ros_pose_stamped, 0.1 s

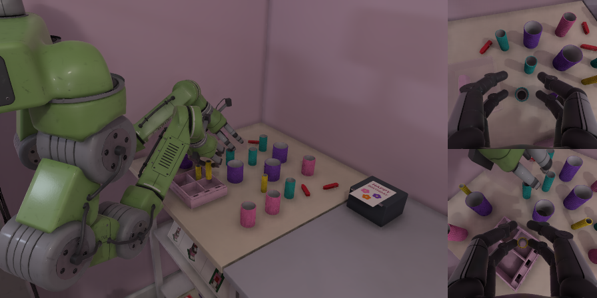R 482 66 117, 51 39 -76, 60 -80 0, 15, tips 18 -15 147, 18 15 146, -18 16 146, -18 -16 146. L 640 153 101, 62 -17 -77, -27 -96 0, 49, tips 18 32 146, 18 -32 147, -18 -33 146, -18 33 146. Base. Camera -31 -724 654, 51 72 -47, 81 -58 1
right_pose: {position: {x: 0.4819, y: 0.0656, z: 0.1173}, orientation: {x: -0.890, y: -0.300, z: -0.326, w: 0.109}}
right_gripper: {position: 0.0145}
right_thumb: {thumb_x: 0.0184, thumb_y: -0.0152, thumb_z: 0.1467}
right_index: {index_x: 0.0184, index_y: 0.0153, index_z: 0.1463}
right_middle: {middle_x: -0.0184, middle_y: 0.0163, middle_z: 0.1463}
right_ring: {ring_x: -0.0184, ring_y: -0.0160, ring_z: 0.1462}
left_pose: {position: {x: 0.6396, y: 0.1528, z: 0.1009}, orientation: {x: 0.932, y: -0.127, z: 0.337, w: 0.047}}
left_gripper: {position: 0.0488}
left_thumb: {thumb_x: 0.0184, thumb_y: 0.0324, thumb_z: 0.1463}
left_index: {index_x: 0.0184, index_y: -0.0324, index_z: 0.1469}
left_middle: {middle_x: -0.0184, middle_y: -0.0330, middle_z: 0.1462}
left_ring: {ring_x: -0.0184, ring_y: 0.0328, ring_z: 0.1462}
base: {forward: 0.0000, left: 0.0000, turn_left: 0.000}

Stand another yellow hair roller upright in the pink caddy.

right_pose: {position: {x: 0.4822, y: 0.0651, z: 0.1072}, orientation: {x: -0.890, y: -0.300, z: -0.326, w: 0.109}}
right_gripper: {position: 0.0148}
right_thumb: {thumb_x: 0.0184, thumb_y: -0.0152, thumb_z: 0.1465}
right_index: {index_x: 0.0184, index_y: 0.0157, index_z: 0.1461}
right_middle: {middle_x: -0.0184, middle_y: 0.0123, middle_z: 0.1453}
right_ring: {ring_x: -0.0184, ring_y: -0.0120, ring_z: 0.1461}
left_pose: {position: {x: 0.6401, y: 0.1533, z: 0.0942}, orientation: {x: 0.932, y: -0.127, z: 0.337, w: 0.047}}
left_gripper: {position: 0.0489}
left_thumb: {thumb_x: 0.0184, thumb_y: 0.0323, thumb_z: 0.1468}
left_index: {index_x: 0.0184, index_y: -0.0325, index_z: 0.1468}
left_middle: {middle_x: -0.0184, middle_y: -0.0340, middle_z: 0.1461}
left_ring: {ring_x: -0.0184, ring_y: 0.0335, ring_z: 0.1460}
base: {forward: 0.0002, left: 0.0000, turn_left: 0.000}
